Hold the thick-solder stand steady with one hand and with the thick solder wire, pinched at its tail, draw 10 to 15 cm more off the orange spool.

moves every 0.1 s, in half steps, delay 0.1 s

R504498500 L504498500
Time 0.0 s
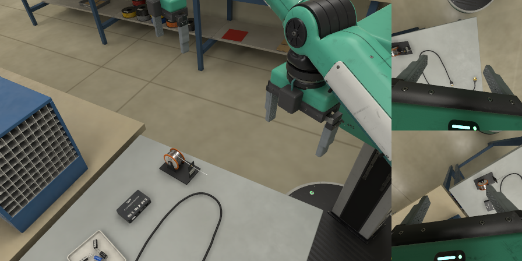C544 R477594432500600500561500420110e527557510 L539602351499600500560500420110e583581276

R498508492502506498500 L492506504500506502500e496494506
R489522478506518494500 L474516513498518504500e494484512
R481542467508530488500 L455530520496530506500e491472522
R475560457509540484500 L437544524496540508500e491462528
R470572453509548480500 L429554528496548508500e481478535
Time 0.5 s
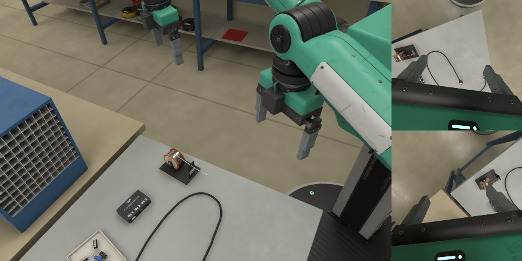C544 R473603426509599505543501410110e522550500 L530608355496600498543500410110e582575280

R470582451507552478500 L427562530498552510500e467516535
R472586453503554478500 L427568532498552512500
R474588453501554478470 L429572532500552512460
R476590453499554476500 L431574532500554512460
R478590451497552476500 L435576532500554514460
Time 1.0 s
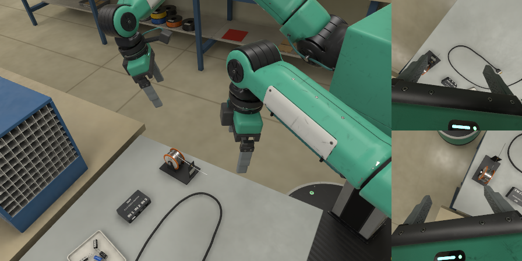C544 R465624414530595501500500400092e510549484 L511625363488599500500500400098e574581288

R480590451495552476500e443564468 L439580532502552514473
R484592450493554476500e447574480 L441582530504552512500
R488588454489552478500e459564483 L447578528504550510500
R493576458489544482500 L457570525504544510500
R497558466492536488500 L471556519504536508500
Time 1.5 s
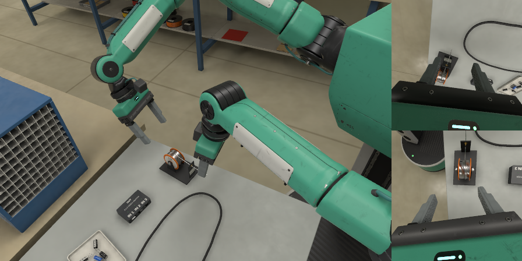C544 R460649401546586477454501411080e497563475 L495646371481598510454500411060e567597294

R501540474492526492500 L482542513504526506500
R504522486494516496500 L490524508502514504500
hold
R504498500498502500500
L504498498500500502500
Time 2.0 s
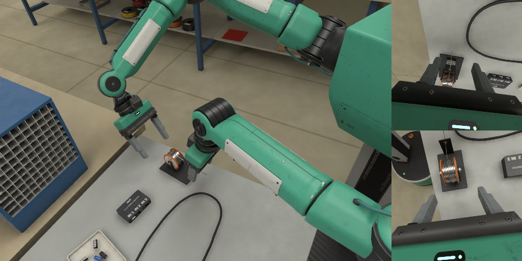C544 R460657397546582466440500420080e494570475 L491654374480597515440500420060e566605297

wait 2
R502498500
hold
R504496500 L504496500
L506496500
R504496500
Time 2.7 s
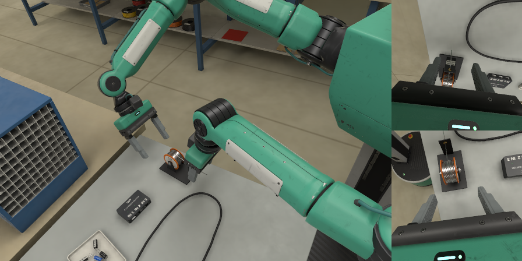C544 R460657397546582466440500420080e494570475 L491654374479597515440500420060e566605297

hold
hold
R522508493500500500490e496512504 L506510508500500500470
R540518487e494522510 L511522516
R543532483e492522502 L509534518
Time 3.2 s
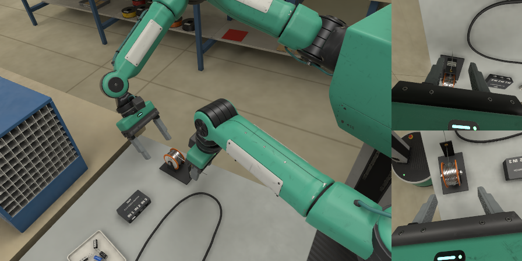C544 R464659395546582466440500420070e494572477 L492656375479597515440500420030e566606297

R539540481e490516488 L503538516
R531538481e487514480 L498534510502500500500
R524528485e489512484 L498526504
R512512494500500500500e494510492 L500512502
R506502498
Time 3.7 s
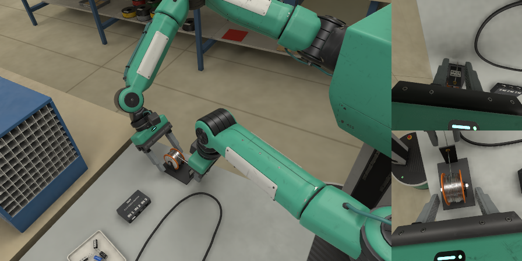C544 R471668391546582466440500420070e492574475 L491665378479597516440500420030e565610299

hold
R502496500500500500460
R502496500500500500460
R502498500500500500460
R504498500500500502461
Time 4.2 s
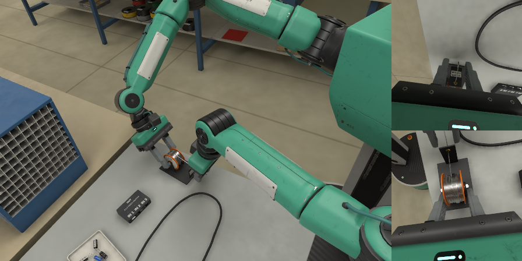C544 R471668391546582466441500420039e492574475 L491664378479597516440500420030e565610299

hold
hold
L504498500500500500470
R504498500500500500500
hold
hold
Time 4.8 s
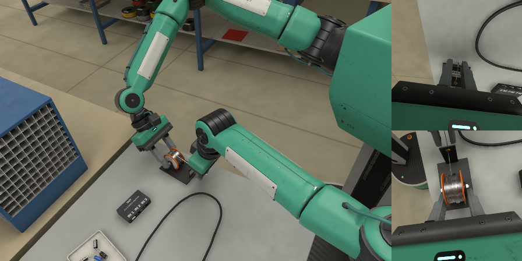C544 R471668391546582466441500420039e492574475 L491664378479597516440500420006e565610299

L504498498
L516498489
L531496477
L549494466
L559494458
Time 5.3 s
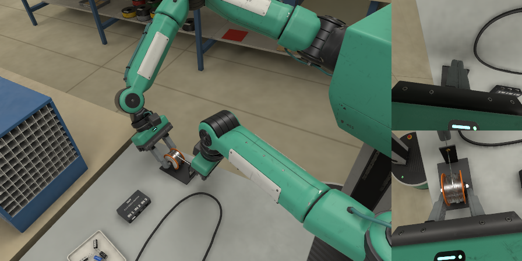C544 R471668391546582466441500420039e492574475 L495664374479597516440500420000e568610293

L565494454
L568494452
L563496456
L555496460
L541496471
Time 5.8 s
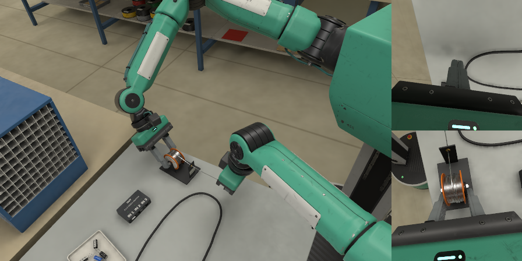C544 R471668391546582466441500420039e492574475 L511663363479596516440500420000e579609277

R502498500 L529496479
L516498489
L508498496
L504498500
hold
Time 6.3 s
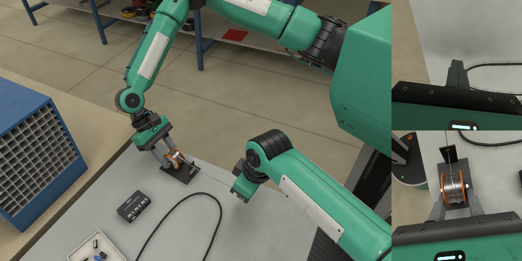C544 R471668391546582466441500420039e492574475 L516663359479597516440500420000e582609274

R502498500500500500536 L502498500500500500540
L502498500500500500540
L502498500500500500536
hold
R502492500 L504494500
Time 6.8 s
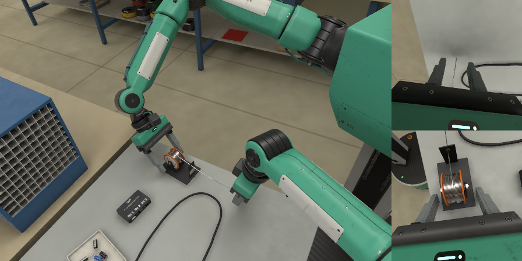C544 R471668391546582466441500420075e492575475 L516663359480597516440500420045e582609274

R492474508 L504474498
R481450517 L504450498
R475430521 L508432498
R473420521 L510424496
R477414519 L510420492
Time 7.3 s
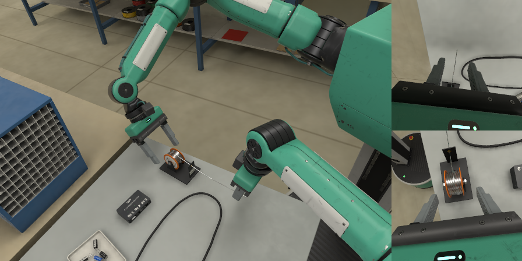C544 R466657395546582466440500420075e495571479 L517652358479597516440500420045e582602273

R482416515 L508422494
R488430510 L506436496
R494448506 L504454498
R500472502e500502502 L502476500
R502490500
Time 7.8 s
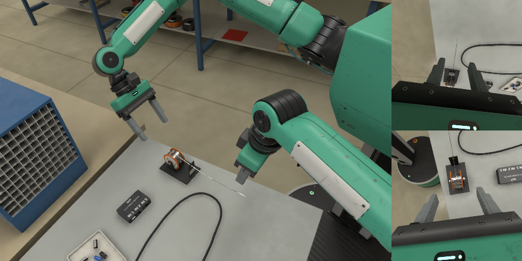C544 R461639398546582466440500420075e498567482 L518636357479597516440500420045e583594273

hold
hold
L504498498
hold
hold
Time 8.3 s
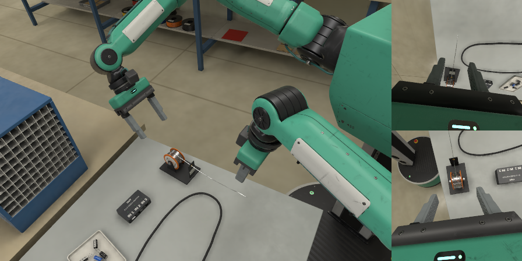C544 R461639398546582466441500420075e498568482 L518636357480597516440500420045e583594273

hold
hold
hold
hold
hold
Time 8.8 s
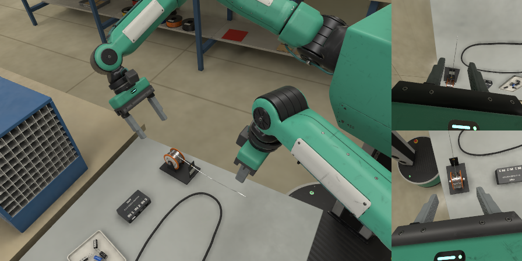C544 R461639398546582466441500420075e498568482 L518636357480597516440500420045e583594273

hold
hold
hold
hold
hold
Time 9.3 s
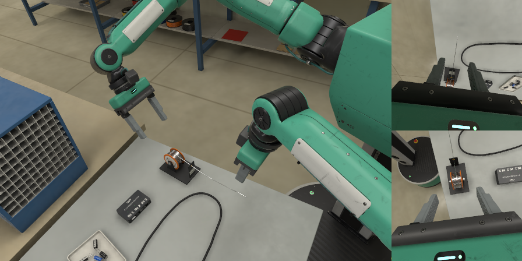C544 R461639398546582466441500420075e498568482 L518636357480597516440500420045e583594273

done
